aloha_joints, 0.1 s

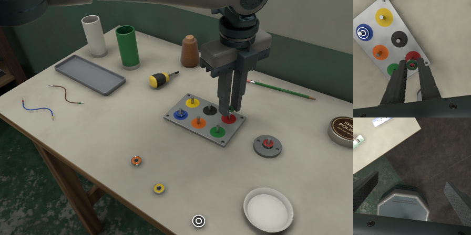R joints 97 7 -82 62 -88 101 -123, 711 3 1017, 0 0 -100, 0 -100 0, 128. L joints 99 58 -117 60 104 -76 105, 656 622 848, 0 0 -100, 97 26 0, 21. Torso joints 645. Camera 453 177 1293, 13 70 -70, 97 -23 -5
[1.725, 1.005, -2.034, 1.047, 1.812, -1.326, 1.827, 0.16, 1.686, 0.114, -1.429, 1.091, -1.542, 1.760, -2.154, 1.00, 0.645]

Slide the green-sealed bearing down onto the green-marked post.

[1.773, 1.067, -2.040, 1.204, 1.770, -1.335, 1.925, 0.00, 1.687, 0.114, -1.429, 1.091, -1.542, 1.760, -2.153, 1.00, 0.645]
